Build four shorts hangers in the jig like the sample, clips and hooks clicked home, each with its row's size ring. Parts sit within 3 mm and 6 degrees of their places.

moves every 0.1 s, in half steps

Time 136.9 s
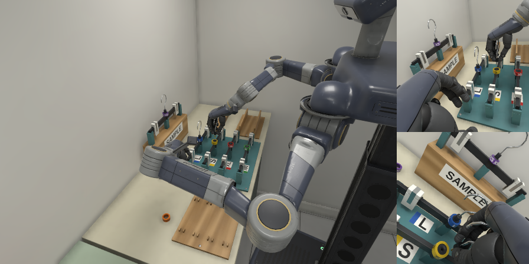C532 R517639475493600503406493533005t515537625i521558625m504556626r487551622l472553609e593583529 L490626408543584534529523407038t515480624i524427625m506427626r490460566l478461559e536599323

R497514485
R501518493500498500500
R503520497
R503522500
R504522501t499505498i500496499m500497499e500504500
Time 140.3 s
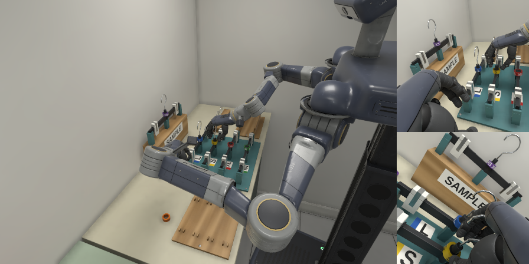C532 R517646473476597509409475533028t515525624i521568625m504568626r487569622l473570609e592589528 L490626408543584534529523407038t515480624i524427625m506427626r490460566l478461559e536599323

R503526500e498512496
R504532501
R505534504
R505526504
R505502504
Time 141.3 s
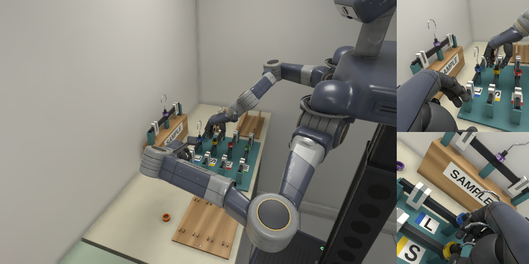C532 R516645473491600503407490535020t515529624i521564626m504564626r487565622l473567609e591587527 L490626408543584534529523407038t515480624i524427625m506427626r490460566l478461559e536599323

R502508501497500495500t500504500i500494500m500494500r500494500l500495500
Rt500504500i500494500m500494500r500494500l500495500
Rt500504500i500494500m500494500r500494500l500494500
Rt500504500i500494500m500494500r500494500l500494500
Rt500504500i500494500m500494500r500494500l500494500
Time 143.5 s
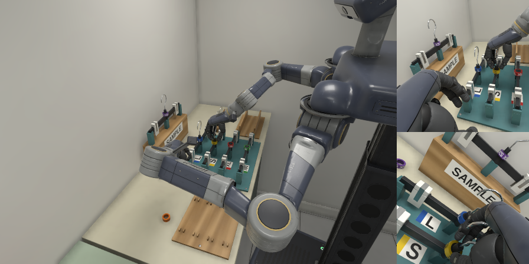C532 R516645474492600503407492535022t515527624i522565626m505565625r487560622l472562610e591587527 L490626408543584534529523407038t515480624i524427625m506427626r490460566l478461559e536599323

R507462514t500494500r501510499l500511500
R514460530r500507500l501507499
R522466549
R526470571r500504500e562478541
R529472587t500502500i500499500m500499500r500499500l500499500e575478541 Le496494502
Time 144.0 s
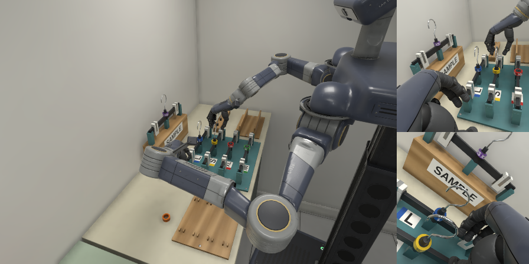C532 R521636487492600503407492535031t515524624i521570626m504570625r487570622l473572609e601581534 L490627408543584534529523407038t515480624i524427625m506427626r490460566l478461559e536600323

R529480594t500507499i500496499m500498499r500499500e579484537
R523488597t500501500i500499500m500499500
R518498601t500505499i500497499m500498499
R512500601t500498500i500500501m500499500e566498518
R512504601e559496513
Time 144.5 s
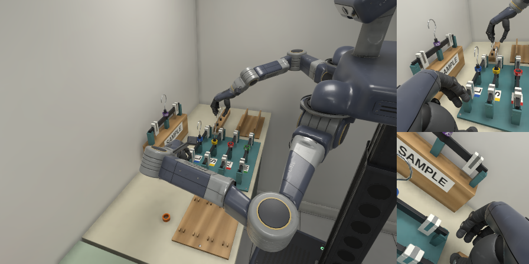C532 R525634514492600503406492534025t515528624i521567626m504568625r487569622l473570609e622579542 L490626408543584534529523407038t515480624i524427625m506427626r490460566l478461559e536598323

R513504600t500497501e552498509
R513504600
R513502600i500500499
R513504600
R513512597e523510501
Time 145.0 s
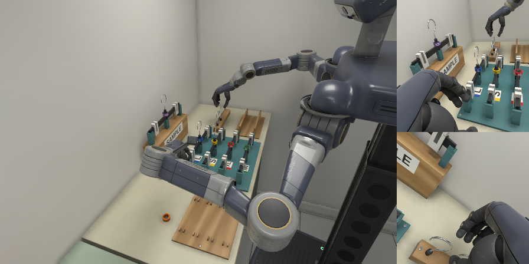C532 R529636542492600503407492535027t515525625i521567625m504568625r487569622l473570609e635580544 L490626408543584534529523407038t515480624i524427625m506427626r490460566l478461559e536598323

R512536580e508518499
R508560559
R506568531
R502560510
R501534498
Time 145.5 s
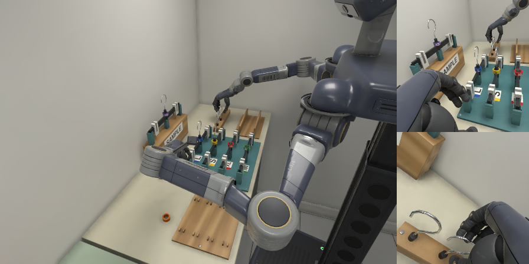C532 R530651552492600503407492535027t515525625i521568625m504568625r487569622l473570609e636588543 L490626408543584534529523407038t515480624i524427625m506427626r490460566l478461559e536598323

hold
hold
hold
hold
R502522501e494504501
R502544501t500505499i500497500m500497500r500495500l500496500
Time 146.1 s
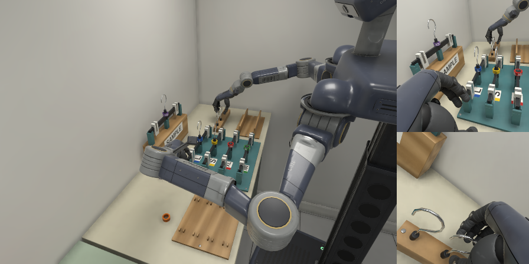C532 R530652552492600503407492535027t515525625i521568625m504568625r487569622l473570609e636589543 L490626408543584534529523407038t515480624i524427625m506427626r490460566l478461559e536598323

R502550501t500506499i500496500m500496500l500495500
R503544500t500505500m500496500r500494500
R503528500t500503500i500496500m500496500r500494500l500495500
R501508498500500500500t500502500i500496500m500496500r500494500l500496500
Rt500504500i500496500m500496500r500494500l500495500
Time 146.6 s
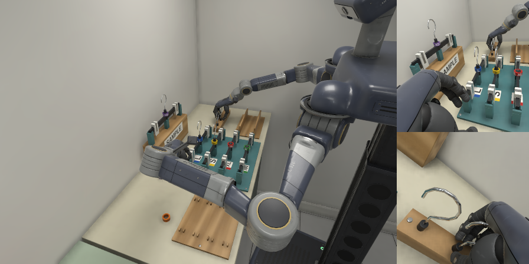C532 R530663553492600503407492535016t515531624i521562625m504562625r487560622l472563609e635595542 L490626408543584534529523407038t515480624i524427625m506427626r490460566l478461559e536599323

Ri500496500m500496500r500494500l500495500
Rt500503500i500496500m500496500r500494500l500495500
Rt500504500i500496500m500496500r500494500l500495500
Rt500499500i500495500m500496500l500495500
R503494500t500499500i500501500m500496500l500496500
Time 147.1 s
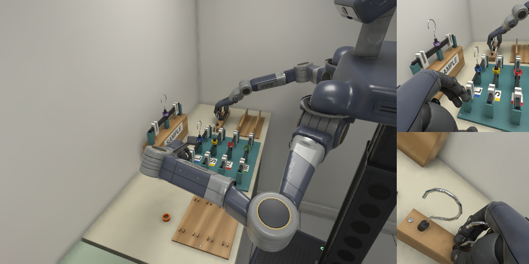C532 R530662552493600503407492535008t515534625i521558626m504556625r487551622l472555609e635595542 L490626408543584534529523407038t515480624i524427625m506427626r490460566l478461559e536599323

R502474501i500501499m500495500
R502448501t500502499i500499499m500498500l500498500
R503422500t500507498i500495499m500500499r500499500e502456507
R503406497t500506499e502446507
R504404493e503448505
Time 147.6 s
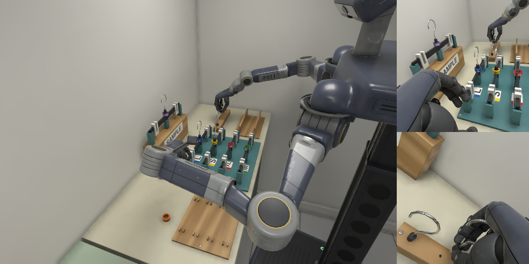C532 R530647553492600503407492535006t515534624i521557625m504554625r487550622l472552609e636586543 L490626408543584534529523407038t515480624i524427625m506427626r490460566l478461559e536598323

R506416484e505452504
R509440461t501505499m500499500
R512464435
R516486415
R518498406i500495499
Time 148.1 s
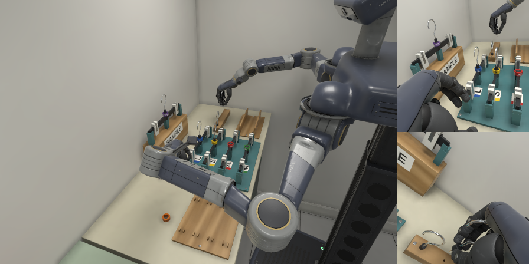C532 R532633539492600503407492535006t515534625i521557626m504554625r487550622l472552609e638577544 L490626408543584534529523407038t515480624i524427625m506427626r490460566l478461559e536599323

R519504402t501507498i499494498m500498499l500499500
R519506402t501508498i499493498r500499500e477498499
R519506402e472500500
R519504402e464506499
R519506402m500499500e453508497
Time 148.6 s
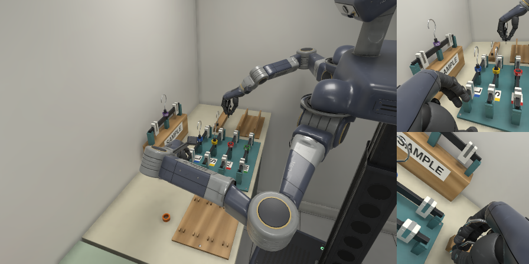C532 R537634512492600503407492535005t515535625i521556626m504553625r487549622l472551609e633578544 L490627408543584534529523407038t515480624i524427625m506427626r490460566l478461559e536598323

R519504402e443504494
R516504402
R509506401
R498510402
R487512406e397514461
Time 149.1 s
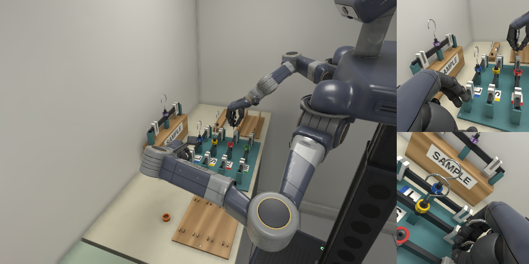C532 R539636485492600503407492535005t515535625i521556626m504554625r487549622l472551609e613582540 L490626408543584534529523407038t515480624i524427625m506427626r490460566l478461559e536598323

R481512422e410508459
R483508442e434506466
R493504468500500500500t501506499i500494498e462506477
hold
hold
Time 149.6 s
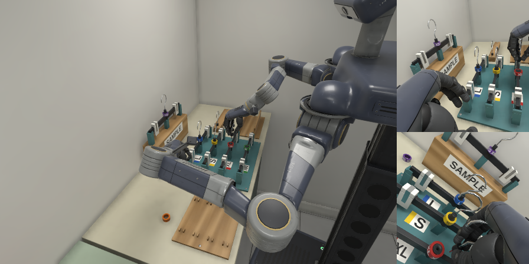C532 R536638472493600503407492535005t515534625i521556626m504553625r487549622l472551609e598583532 L490626408543584534529523407038t515480624i524427625m506427626r490460566l478461559e536598323

hold
hold
hold
R499502492500494500500
R497504482497488500500
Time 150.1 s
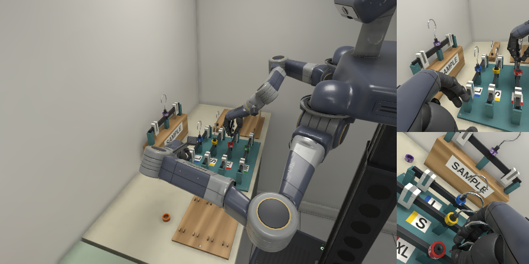C532 R535639470493600502406492532005t515534625i521556626m504553625r487549622l472551609e598583532 L490626408543584534529523407038t515480624i524427625m506427626r490460566l478461559e536598323

R497508479497486500500
R497510482497488500500
R499514489
R503520497
R503524500
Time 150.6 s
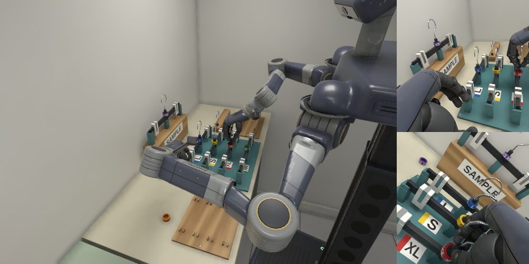C532 R534643467493600500404493526005t515534625i521556626m504553625r487549622l472551609e597586532 L490626408543584534529523407038t515480624i524427625m506427626r490460566l478461559e536598323

R503524503t502505499i499496499m501500500
R503516500t501502500i500499500m501500500e498502499
Rt500499500i500501500m500501500r500501500l500501500e497498497
Rt500498500i500502500m499502500r500503500l500503500
Rt500496500i500503500m499504500r500504500l500504500
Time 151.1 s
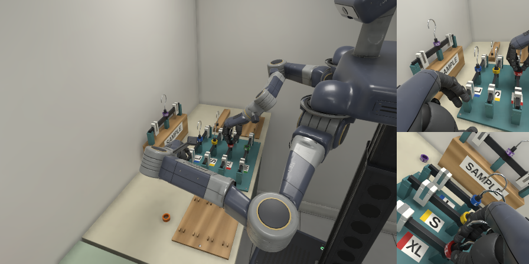C532 R534646467493600500404493526009t515533625i521558626m504555625r487550622l472553609e597588531 L490627408543584534529523407038t515480624i524427625m506427626r490460566l478461559e536599323

Rt500495500i500505500m500505500r500505500l500505500
Rt500491499i500511499m500513500r500517500l500514500
Rt500494499i500509499m500511500r500514500
Rr501510499
Rr500505500l501507500
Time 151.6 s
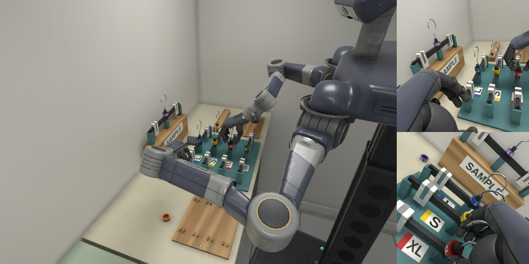C532 R534646467493600500404493526028t515525624i521568625m504568625r488566621l472567609e597588531 L490626408543584534529523407038t515480624i524427625m506427626r490460566l478461559e536598323

Rr500503500
hold
Rt500501500l500501500
hold
R504498501502500501500
R504496501505504509500
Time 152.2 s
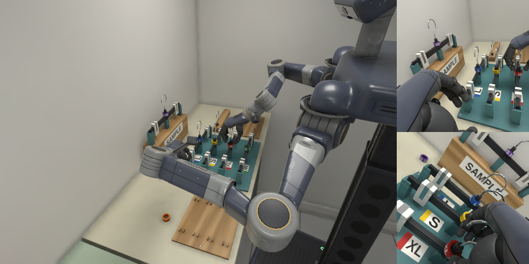C532 R534646467491600501404491526028t515526624i521569625m504568625r487569622l473571609e597588531 L490626408543584534529523407038t515480624i524427625m506427626r490460566l478461559e536598323

R506494499507510519500
R506494499508514522500
R506496499509512520500
R506498499507508514500
hold
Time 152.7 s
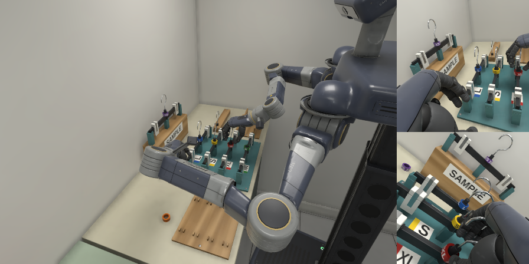C532 R534645467476597509409474534028t515526624i521569625m504568625r487569622l473571609e594591528 L490626408543584534529523407038t515480624i524427625m506427626r490460566l478461559e536598323

hold
R503512500e499498502
R503522500
R503526500
R504532501
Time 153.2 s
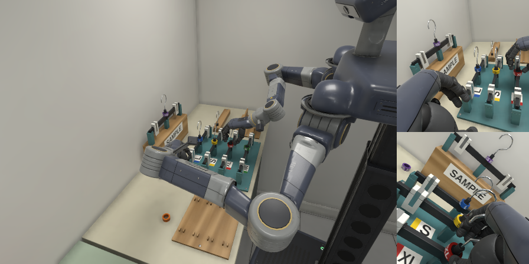C532 R534647467475596509410473534028t515526624i521569625m504568625r487569622l473571609e593592528 L490626408543584534529523407038t515480624i524427625m506427626r490460566l478461559e536598323

R506532502
R505526504
R505500504i499499500
R505478504498500493500e501480506
R499478504494500485500
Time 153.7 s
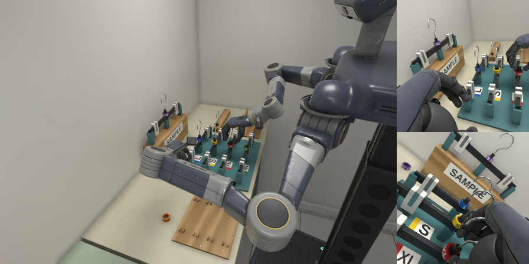C532 R534644467478597508409477534027t515526624i521568625m504568625r487569622l473571609e594591528 L490627409544583534529523407038t515480624i524427625m506427626r490460566l478461559e536599323

R499490502492500475500t500504500i500497500m500496500r500495500l500496500
R501506498492498478500t500505500i501496500m500495500l500495500
R503512500493498486500i501496500r500495500l500495500
R502508501t500504500i500496500m500495500r500495500l500495500
R502502501t500504500i500496500m500495500r500495500l500495500
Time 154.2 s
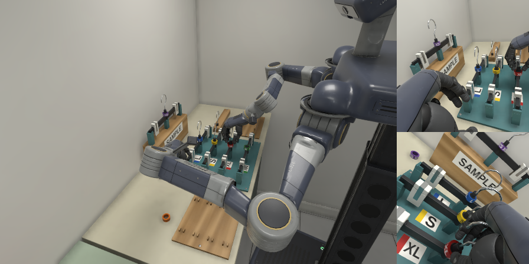C532 R534646467493600502406492535016t515531624i521563625m504562625r487562622l472565609e594590529 L490626408543584534529523407038t515480624i524427625m506427626r490460566l478461559e536598323

R503500500500500500500i500496500m500495500r500495500l500495500
Rt500504500i500496500m500495500r500494500l500495500
Rt500504500i500496500m500495500r500494500l500495500
R503498503t500504500i500495500m500495500r500494500l500495500
R503496503t500499500i500495500m500495500r500495500l500495500
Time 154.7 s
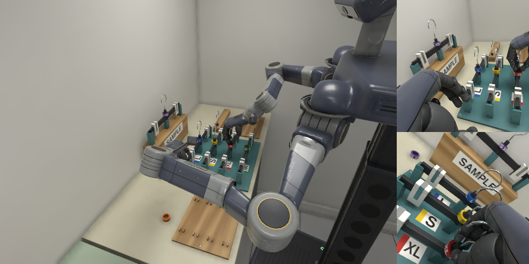C532 R534646467493600502406492535007t515535625i521558626m504555626r487553622l472557609e594590529 L490626408543584534529523407038t515480624i524427625m506427626r490460566l478461559e536598323

R502492501t500502500i500499500m500499500l500495500
Rt500509497i499497498m500499499
Rt501517494i499495497m501499498
Rt501517494i499492497m501497498
Rt501511496i500493497
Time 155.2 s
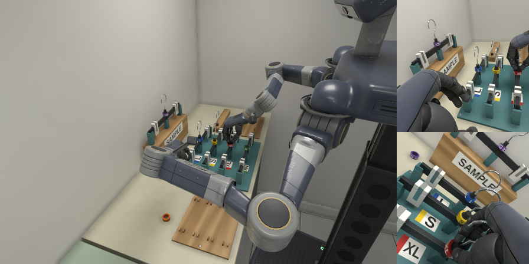C532 R534645467493600503406492535004t515537624i521558625m504555625r487551622l472553609e594590529 L490626408543584534529523407038t515480624i524427625m506427626r490460566l478461559e536598323

Rt501508498i500494498m500498499
R502502501t500503499i500498499m500499499
R502504501t500499500i499501500m500501500r500501500l500501500
R502504501t500498500i499503500m500503500r500503500l500503500
Rt500497500i500504500m500504500r500504500l500504500
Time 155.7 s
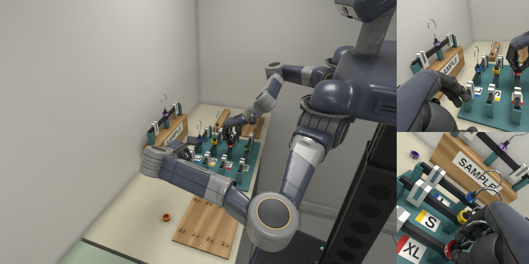C532 R534646467493600503406492535009t515534624i521560625m504557625r487553622l472554609e594590529 L490626408543584534529523407038t515480624i524427625m506427626r490460566l478461559e536598323

R504500501t500497500i500505500m500505500r500505500l500505500
R504496501t500489499i500510500m500512500r500513500l500516500
R505480507t500491500i500508500m500511500r501511499e502480504
R507462514r500509499
R514460533r500507500l501505500
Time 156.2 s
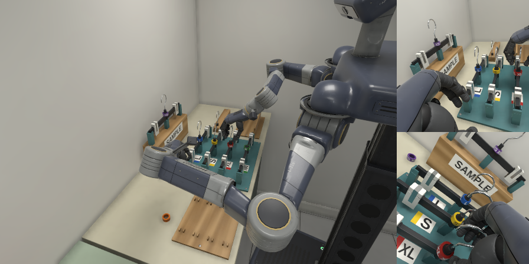C532 R535641469492600503406492535030t515524624i521570625m504569625r488566621l472570609e595587530 L490626408543583534529523407038t515480624i524427625m506427626r490460566l478461559e536598323

R522466555
R527468577e582474545
R524472590t500502500i500498500m500498500r500499500l500499500e596472544
R506482599t500506499m500499500
R488492602t500502500m500498500r500499500
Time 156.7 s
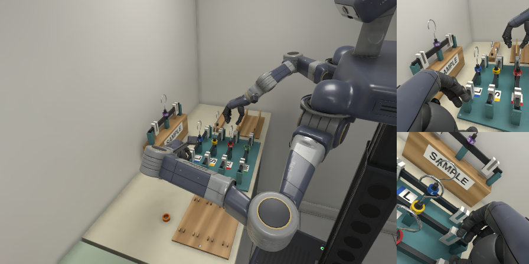C532 R538634493493600503406492534026t515527624i521568625m504568625r487568621l473571609e617581541 L490626408543584534529523407038t515480624i524427625m506427626r490460566l478461559e536598323

R475500602t500505499i500498500
R469504599t500498500i500499500e543494507
R468504598e530494504
R469504599i500501500e522500502
R469504599e514504502
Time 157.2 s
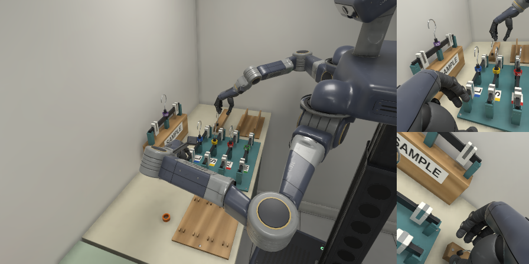C532 R529635520493600503406493534026t515526624i521568625m504567625r487568621l473571609e629580543 L490626408543584534529523407038t515480624i524427625m506427626r490460566l478461559e536598323

R472510596e507506501
R476534582e498520499
R482560563e490536497
R490568534e488540495
R498562509e491536495
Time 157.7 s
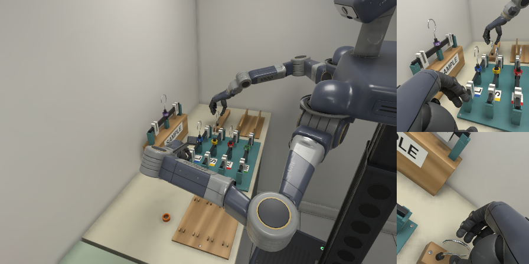C532 R524648537493600502406493534027t515526624i521568625m504567625r487568621l473571609e629586543 L490626408543584534529523407038t515480624i524427625m506427626r490460566l478461559e536599323

R501536498
hold
R504500498
hold
hold
hold
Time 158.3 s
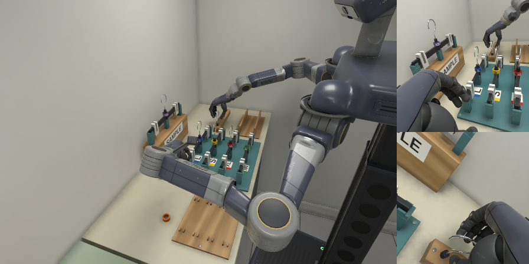C532 R524651537493600503407492535027t515526624i521568625m504567625r487568621l473571609e629589542 L490626408543584534529523407038t515480624i524427625m506427626r490460566l478461559e536598323

R503522500
R503544500t500503500i500496500m500497500r500496500l500496500
R502550501m500496500r500495500l500495500
R502544501t500503500i500496500m500496500r500495500l500495500
R503526500t500503500i500495500m500496500r500495500l500495500
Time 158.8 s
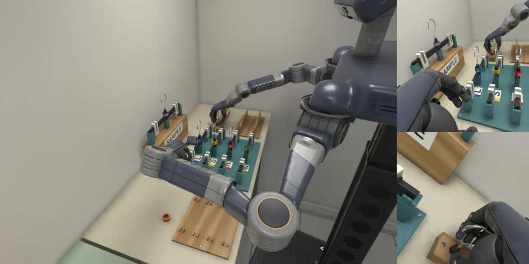C532 R524661537493600503406492535021t515528624i521564625m504564625r487564622l472566609e629596541 L490626408543584534529523407038t515480624i524427625m506427626r490460566l478461559e536598323

R503508500m500496500r500495500l500494500
Rt500503500i500495500m500496500r500495500l500494500
Rt500503500i500495500m500496500r500495500l500494500
Rt500503500i500495500m500496500r500495500l500494500
Rt500503500i500495500m500496500r500495500l500494500
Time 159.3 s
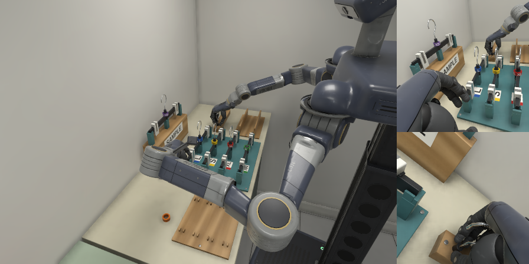C532 R524663537493600503407492535012t515532624i521558625m504559625r487557622l472559610e629596541 L490626408543584534529523407038t515480624i524427625m506427626r490460566l478461559e536598323

Rt500503500i500495500m500496500r500495500l500495500
R503494500t500499500i500500499m500496500r500496500e496490502
R503474500i500500499m500495500e496478505
R501450498t500502500i500496499m500501500r500497500l500498500e499466507
R505424497t500508498i500494499m500501499
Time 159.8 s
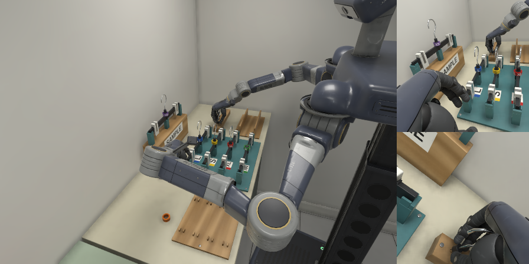C532 R524657537493600503407492535008t515531624i521556625m504553625r487551622l472553610e629592542 L490626408543584534529523407038t515480624i524427625m506427626r490460566l478461559e536598323

R512410486t500506499i500495499r500498500
R524418465
R536436444i499495499r500499500e517466504
R546462429t502505499m500499500e519478503
R551484420e514488502
